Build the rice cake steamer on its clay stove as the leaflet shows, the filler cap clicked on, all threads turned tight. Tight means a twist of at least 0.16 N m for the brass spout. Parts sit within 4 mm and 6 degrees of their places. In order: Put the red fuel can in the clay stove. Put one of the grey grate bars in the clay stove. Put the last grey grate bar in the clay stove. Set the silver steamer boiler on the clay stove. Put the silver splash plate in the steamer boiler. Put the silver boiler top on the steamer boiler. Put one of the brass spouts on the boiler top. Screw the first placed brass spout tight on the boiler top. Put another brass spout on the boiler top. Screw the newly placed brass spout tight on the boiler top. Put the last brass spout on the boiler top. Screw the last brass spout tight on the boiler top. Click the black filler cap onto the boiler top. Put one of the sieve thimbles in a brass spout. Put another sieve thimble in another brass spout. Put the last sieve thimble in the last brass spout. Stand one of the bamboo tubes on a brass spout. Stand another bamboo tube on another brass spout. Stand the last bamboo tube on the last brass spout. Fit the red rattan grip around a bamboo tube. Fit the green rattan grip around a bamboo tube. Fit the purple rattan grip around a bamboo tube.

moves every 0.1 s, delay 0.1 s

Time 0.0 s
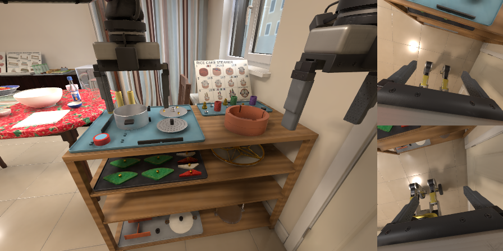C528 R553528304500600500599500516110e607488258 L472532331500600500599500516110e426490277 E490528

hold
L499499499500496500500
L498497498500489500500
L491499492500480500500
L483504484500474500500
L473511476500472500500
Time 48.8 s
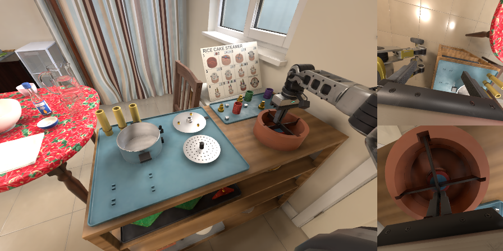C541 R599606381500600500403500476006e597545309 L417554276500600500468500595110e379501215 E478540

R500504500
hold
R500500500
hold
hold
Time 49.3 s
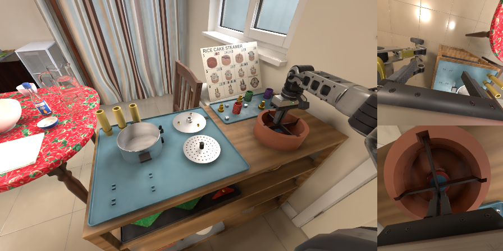C541 R599607380500600500403500476006e597545309 L417555276500600500468500595110e379501215 E478540

hold
hold
hold
R500500500500500500525
hold
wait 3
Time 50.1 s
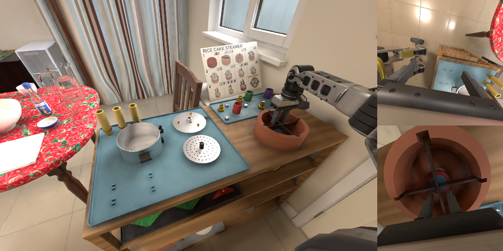C541 R599607380500600500403500476031e597545309 L417554276500600500468500595110e379501215 E478540

hold
R500498500
R500487500
R498475500
R489471497500503500500
R477473494500506500500
R460481490500507500500
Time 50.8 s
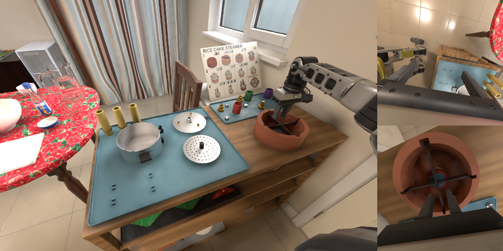C541 R597598380500600500402500478031e599542308 L417554276500600500468500595110e379501215 E478540

R447488486500507500500
R441494484499506500500
R439495484499507500500
R438495485499507500500
R439495484500507500500
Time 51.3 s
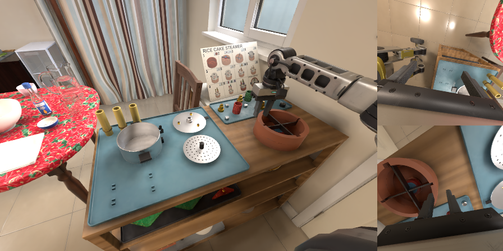C541 R566591372501600500400501492031e597542309 L417554276500600500468500595110e379501215 E478540

R440495484500508501500
R440495484499508501500
R439495485499507500500
R439496484500507500500
R440495484500508500500
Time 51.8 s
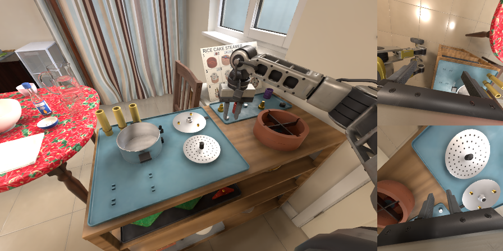C541 R537589365501600500400501504031e588545315 L417554276500600500468500595110e379501215 E478540

R440495484500508500500
R440495485500508500500
R440495485500508501500e456498513
R440494485500507501500
R440495484500507500500
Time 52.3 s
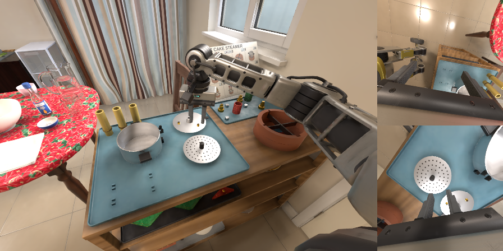C541 R501586356500600500402500520031e561545325 L417554276500600500468500595110e379501215 E478540

R441495484500506500500
R444496486500505500500
R456496489500505501500
R470497492500505501500
R486499496
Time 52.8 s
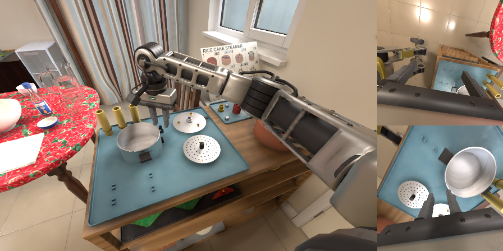C541 R475583349501600500404501530031e541544325 L417555276500600500468500595110e379501215 E478540

R496500499500501500500
R500500500
hold
hold
hold
hold
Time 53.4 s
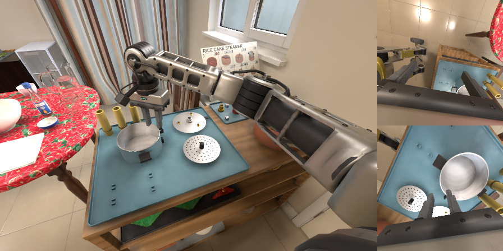C541 R471583348501600500405501532031e537543325 L417554276500600500468500595110e379501215 E478540

R501500501
hold
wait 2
R493496499500507500500
R486493499500512501500
R482497499501512501500
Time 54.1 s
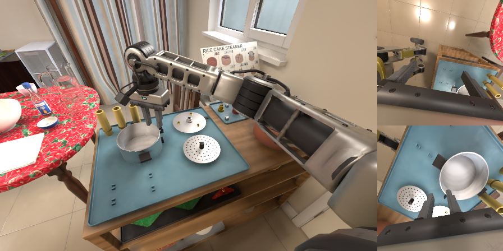C541 R470583348500600499407501536031e536543325 L417554276500600500468500595110e379501215 E478540

R484504499501509500500
R490505499500505500500
hold
hold
hold
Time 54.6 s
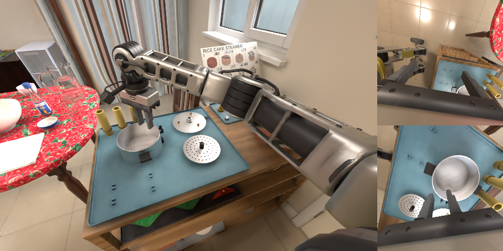C541 R464583348500600500413500549031e530542323 L417554276500600500468500595110e379501215 E478540

R505511498
R510523495
R513530494
R512530494
R508528496
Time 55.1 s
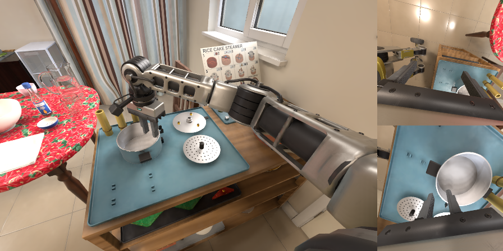C541 R468592346500600500412500548031e535547324 L417554276500600500468500595110e379501215 E478540

R503525498
R500523499
R500522500
R500520501
R500517500
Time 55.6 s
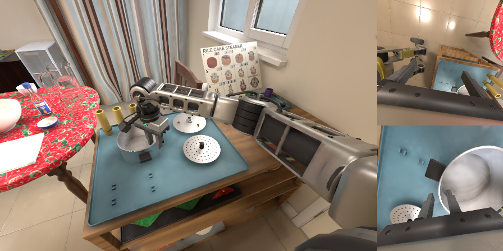C541 R469605345500600500412500548031e538554322 L417554276500600500468500595110e379501215 E478540

R500510500
hold
R500500500
hold
R500500500500500500470
hold
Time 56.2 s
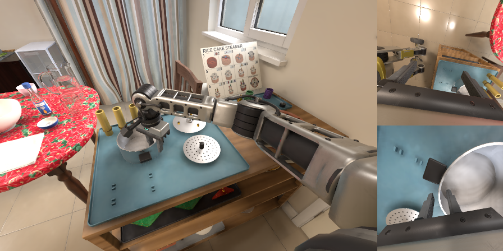C541 R469609345500600500412500548031e538556322 L417554276500600500468500595110e379501215 E478540

hold
hold
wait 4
R500497500500501500500
R500485500500503500500
R501471501500506500500
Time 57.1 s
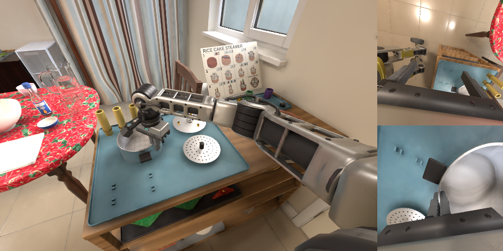C541 R470607345501600499413501550003e538555322 L417554276500600500468500595110e379501214 E478540

R512464502501516501500
R528466504501525501500
R545475507500526501500
R557483508500523501500
R564489508500522500500e559495497
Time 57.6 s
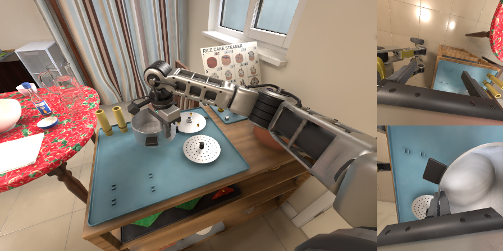C541 R487593347500600500438500579003e554551324 L417554276500600500468500595110e379501215 E478540

R564491508500523500500e559490493
R564492508500524500500
R564492509500525500500
R565491509501525500500
R565491508501525500500
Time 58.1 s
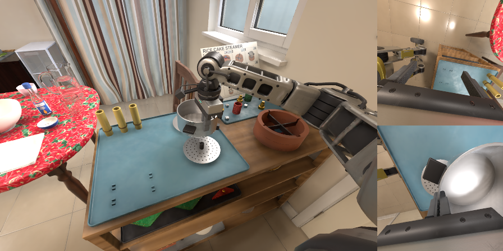C541 R522589351500600499479501598003e583547317 L417555276500600500468500595110e379501215 E478540

R564491508501525500500
R564492508500525499500
R564492508501525499500
R564492508501525500500
R564491509501524500500
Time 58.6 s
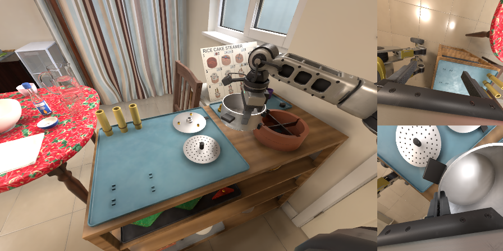C541 R556585355499600499526501597003e604542303 L417555276500600500468500595110e379501215 E478540

R563492509501524499500
R561497508501525499500
R556504507501524499500
R539512505501516499500
R520516503501507499500
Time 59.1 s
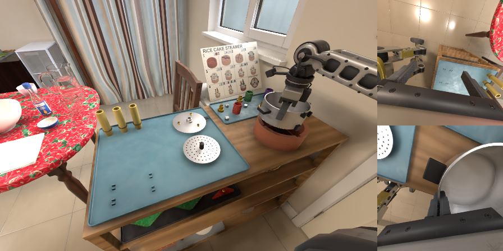C541 R585585359499600499562501579003e612538294 L416555276500600500468500595110e379501215 E478540

R506511501
hold
R500499500
hold
R500499500
R500501500501499499500
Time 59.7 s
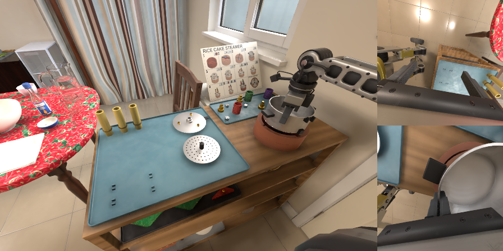C541 R588589359500600499564501577003e613538292 L417555276500600500468500595110e379501215 E478540

R500503501502498498500
R500504501
R500504500
R500504500
R500504500
